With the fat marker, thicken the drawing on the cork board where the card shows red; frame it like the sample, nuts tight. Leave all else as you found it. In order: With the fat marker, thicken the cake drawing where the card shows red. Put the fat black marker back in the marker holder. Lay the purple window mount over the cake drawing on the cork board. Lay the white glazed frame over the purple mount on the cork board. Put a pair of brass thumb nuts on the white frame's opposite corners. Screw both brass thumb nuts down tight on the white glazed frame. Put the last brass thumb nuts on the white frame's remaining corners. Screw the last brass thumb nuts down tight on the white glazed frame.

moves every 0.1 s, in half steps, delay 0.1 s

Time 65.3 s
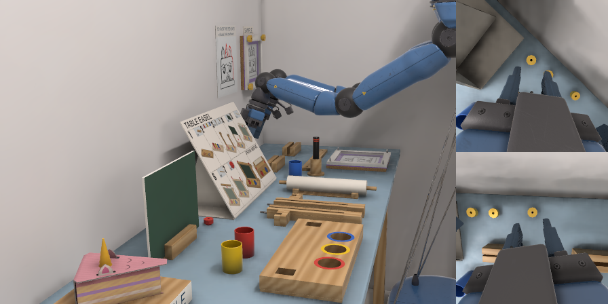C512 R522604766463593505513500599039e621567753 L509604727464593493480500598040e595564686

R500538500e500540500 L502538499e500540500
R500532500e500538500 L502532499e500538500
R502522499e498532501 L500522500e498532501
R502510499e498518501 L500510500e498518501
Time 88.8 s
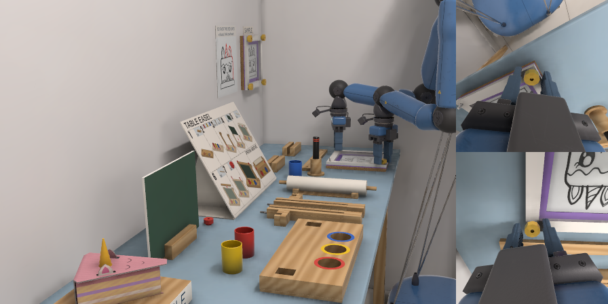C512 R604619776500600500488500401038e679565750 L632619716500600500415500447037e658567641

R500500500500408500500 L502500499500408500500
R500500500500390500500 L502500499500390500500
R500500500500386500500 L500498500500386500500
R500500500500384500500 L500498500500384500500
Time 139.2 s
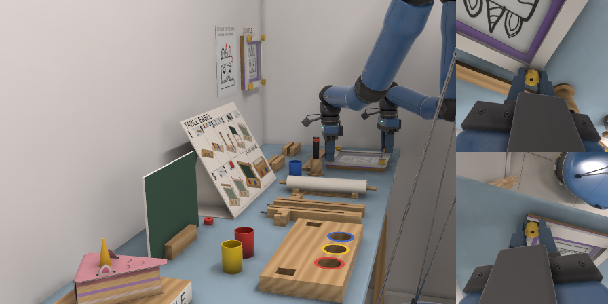C512 R648619760500600501499501400025e678566685 L588619733500600500482500402025e604545656

R500498500498616501500 L500500500500616500500
R500498500498606501512 L500500500500608500512
R500498500500566500500 L500500500500568500500
hold
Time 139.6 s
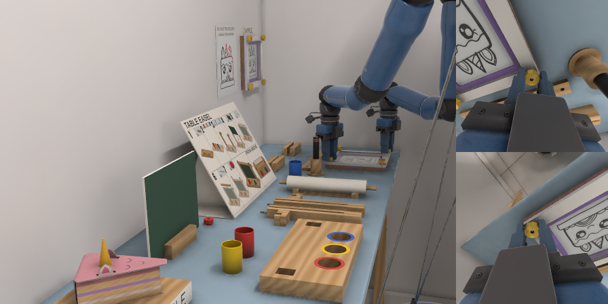C512 R648619760500600500423500436025e678566686 L588619733500600500414500449025e604545656

R500498500500504500500
hold
hold
R502500499500492500500 L502498499500492500500
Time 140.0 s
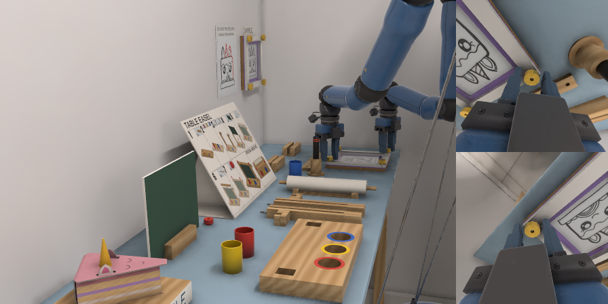C512 R648619760500600500417500444037e678566686 L588619733500600500409500458037e604545656

R502500499500454500500 L502498499500452500500
R500500500500412500500 L500500500500410500500
R500500500500394500500 L500500500500392500500
R500500500500392500500 L500500500500388500500
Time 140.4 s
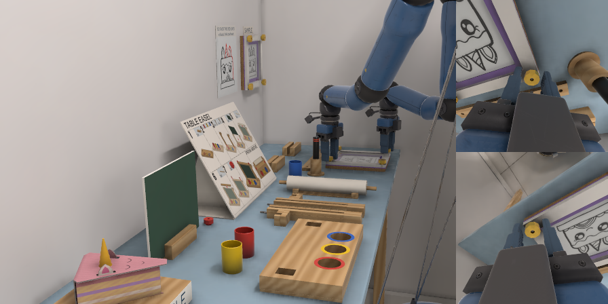C512 R648619760500600500450500413037e678566686 L588619733500600500437500422037e604545656

R500500500500392500500 L499500498500386500500
R499498498500392500500 L499500498500386500500
R499498498500392500500 L500500500500388500500
R502500499500392500500 L500500500500388500500
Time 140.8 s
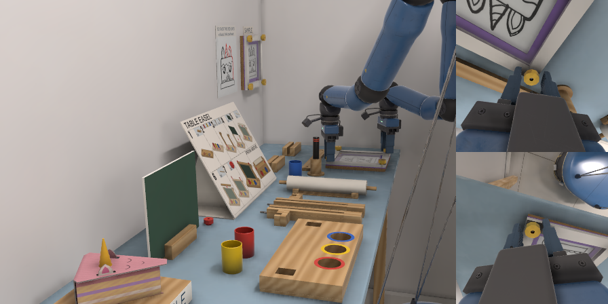C512 R648619760500600500530500405037e678566686 L588619733500600500519500402037e604545656

R502500499500392500500 L500498500499388498500
R500500500500392500500 L502498499499388498500
R500498500500392500500 L500498500500386500500
R500498500500392500500 L500500500500386500500
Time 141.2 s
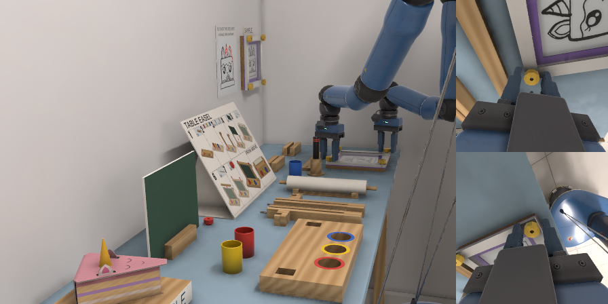C512 R648619760500600500591500458037e678566686 L588619733500600500587500451037e604545656

R500500500500390500500 L500500500500388500500
R500500500500390500500 L500500500500388500500
R500500500500392500500 L500500500500388500500
R500498500500392500500 L500500500500388500500
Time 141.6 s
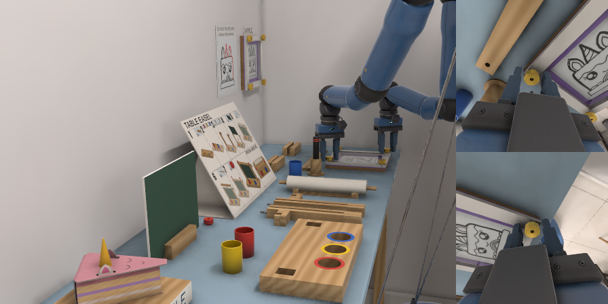C512 R648619760500600500592500539037e678566686 L588619733500600500594500534037e604545656

R500498500500392500500 L500498500500386500500
R500500500500392500500 L500498500500386500500
R500500500500392500500 L500500500500388500500
R500500500500400500463 L502500499500396500463
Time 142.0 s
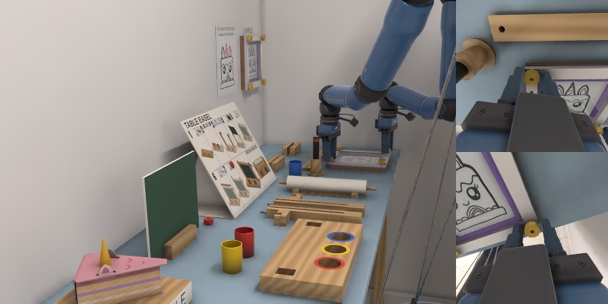C512 R648619760500600500533500594037e678566686 L588619733500600500534500594037e604545656

R500500500500434500500 L500498500500432500500
R500498500500472500500 L500500500500472500500
L500500500500492500500
hold
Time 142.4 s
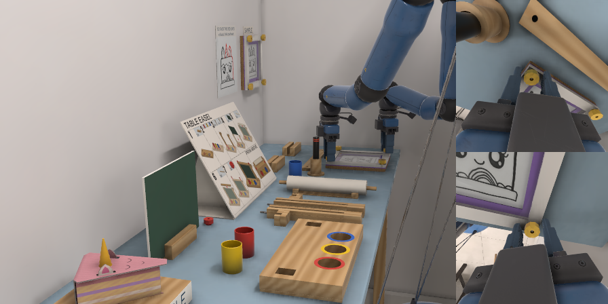C512 R648619760500600500492500600033e678566686 L588619733500600500493500600029e604545656

hold
hold
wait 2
R500500500500550500500 L500498500500550500500
R500500500500600500500 L500498500500600500500
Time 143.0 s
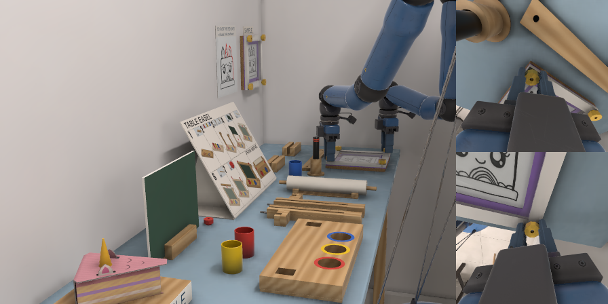C512 R648619760500600500492500600025e678566686 L588619733500600500492500600025e604545656

R500500500500614500500 L500498500500616500500
R500500500500616500500 L500498500500616500500
R502500499500616500500 L500498500500616500500
R502500499500616500500 L500498500500616500500
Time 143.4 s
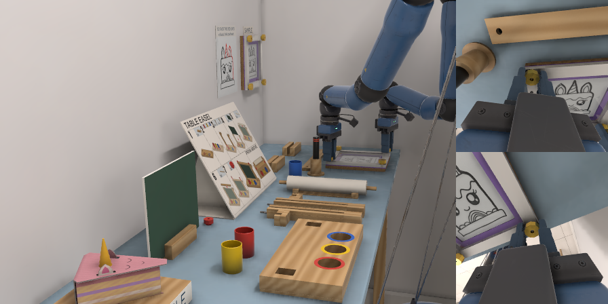C512 R648619760500600500575500566025e678566686 L588619733500600500575500566025e604545656

R502500499500614500500 L500498500500614500500
R502500499500612500500 L500498500500612500500
R502500499499612498500 L500498500500610500500
R500500500499612498500 L500498500500612500500
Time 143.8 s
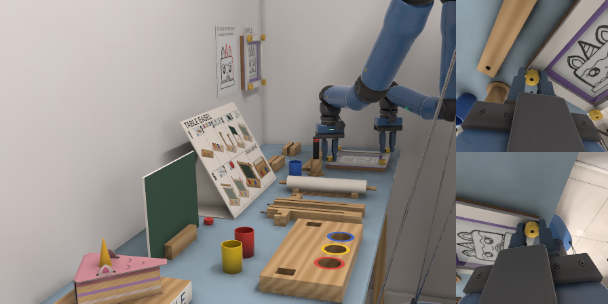C512 R648619760500600500599501485025e678566686 L588619733500600500599500485025e604545656

R500500500500612500500 L502498499500614500500
R500500500500608500500 L503498497500610500500
R500500500500582500500 L503500497500582500500
R500500500500554500500 L503500497499554498500
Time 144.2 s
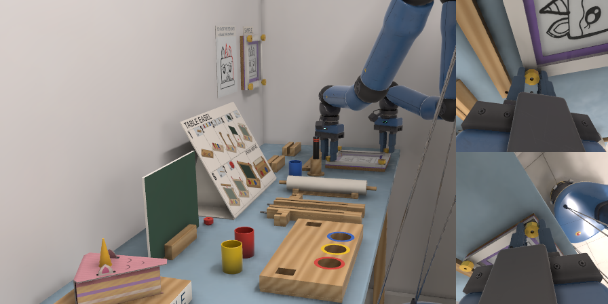C512 R648619760500600500558500419024e678566686 L587619733500600501558501419025e604545656

R500500500500542500500 L503500497499542498500
R498500501500540500500 L503500497500540500500
R498500501500540500500 L503500497498540501500
R498500501501540502500 L503500497498540501500
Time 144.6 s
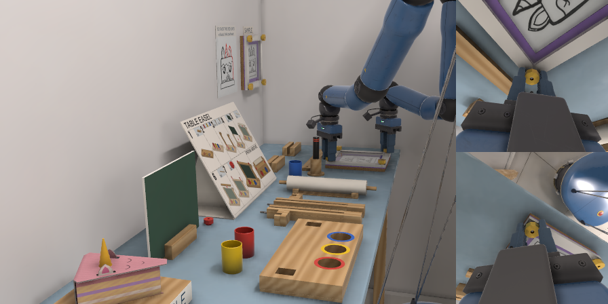C512 R648619760500600499534499406025e678566686 L587619733500600501535501406025e604545656

R500500500503540500500 L503500497499540498500
R501500502502540499500 L503500497499540498500
R500500500500538500500 L500500497500540500500
R500498500500538500500 L500500497500538500500
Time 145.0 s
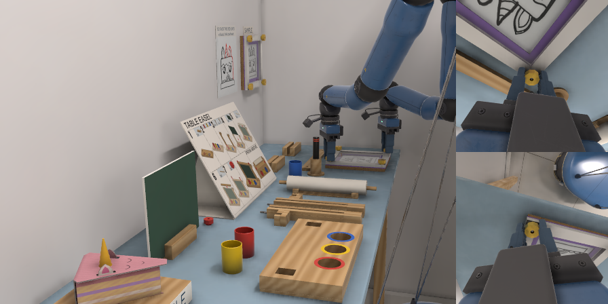C512 R648619760500600500502500400026e678566685 L588619733500600500502500400026e604545656

R500498500500538500500 L500500497500538500500
R500498500500534500500 L500500497500536500500
R500498500500520500500 L500500497500522500500
hold
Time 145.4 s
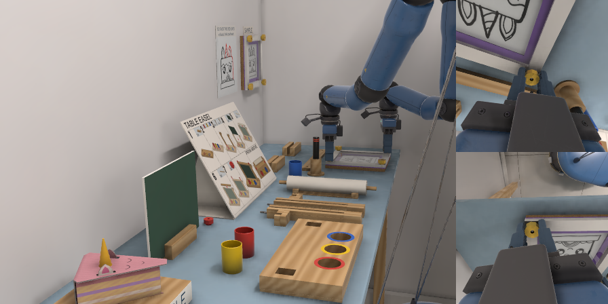C512 R648619760500600500476500403024e678566685 L588619733500600500475500403024e604545656

hold
R500500500500528500500 L500500497500526500500
R500500500500550500500 L500500497498548501500
R500498500500540500500 L500500497498536501500
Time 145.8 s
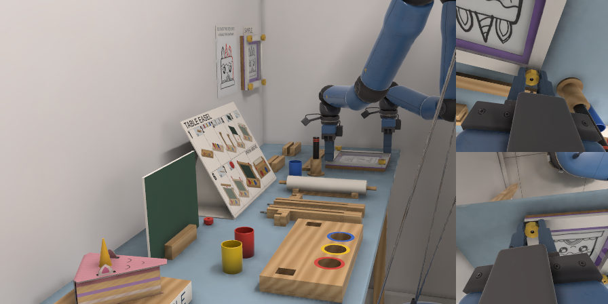C512 R648619759500600500464500407025e678566686 L588619733500600501463501407025e604545656

L500500497500516500500
hold
hold
R501498502500502500522 L500500497499502498522
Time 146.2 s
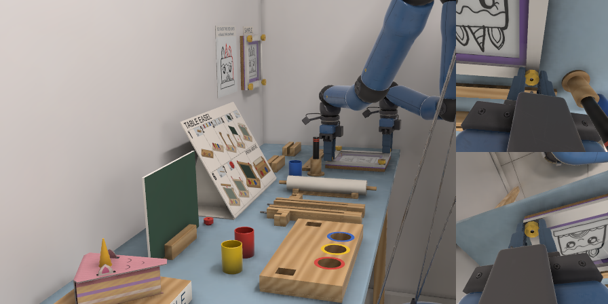C512 R648619759500600500454500411025e678566686 L588619733500600501453500412025e604545656

hold
hold
hold
hold
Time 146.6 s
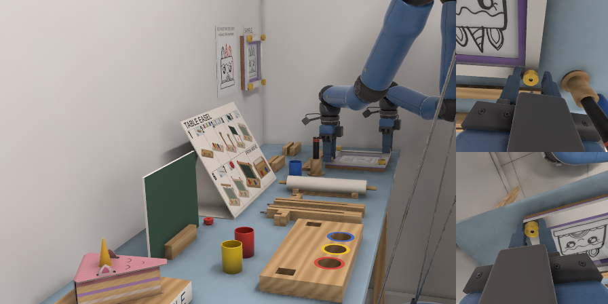C512 R648619760500600500453500411029e678566686 L588619733500600500453500412046e604545656

R500500500500502500500
R500498500 L500496500
R500478500503500500500 L502478499
R501454502506500501500 L502456496
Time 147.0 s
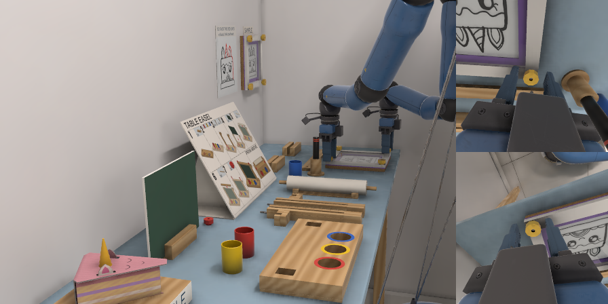C512 R648618760500600500452500412047e678566686 L588618733500600500453500412047e604545656

R507436505507500502500 L501436492
R510426512508500504500 L500426484
R516428520508500504500 L501428473
R522434526508500501500 L502434467
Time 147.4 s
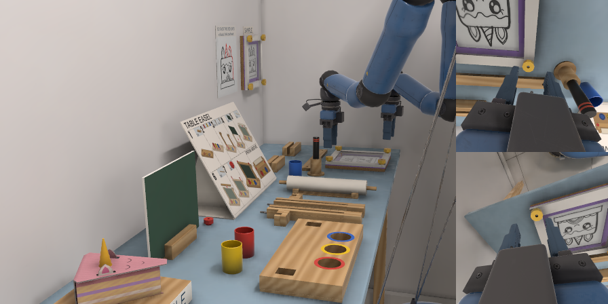C512 R650602763497600507452505412047e677566686 L588602729500600501453501412047e605549651

R522450526508500501500 L501450466
R519468523507500502500 L500468472
R513486513 L500486482
R504496505
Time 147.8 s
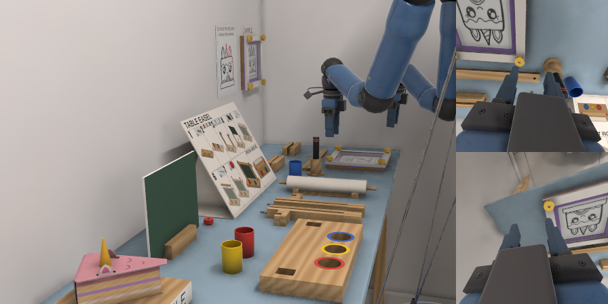C512 R654594767496599512452509413047e676566689 L588594723500600500453500412047e606552647

hold
R500500500
hold
hold
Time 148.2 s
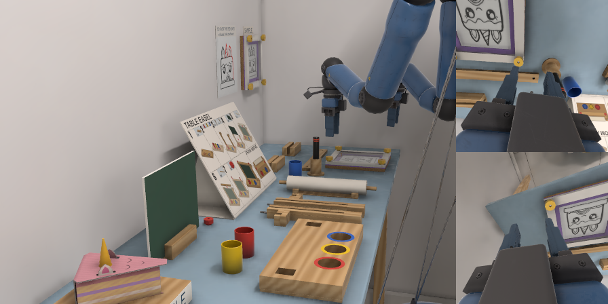C512 R654594767497599512452509413047e676566689 L588594723500600500453500412047e606552647

hold
hold
hold
hold
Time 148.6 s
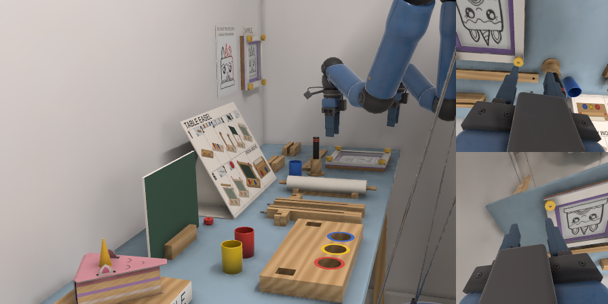C512 R654594767497599512452509413047e676566689 L588594723500600500453500412047e606552647

hold
hold
hold
hold
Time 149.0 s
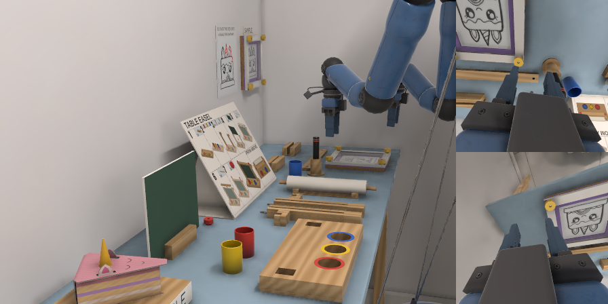C512 R654594767497599512452509413047e676566689 L588594723500600500453500412047e606552647

done
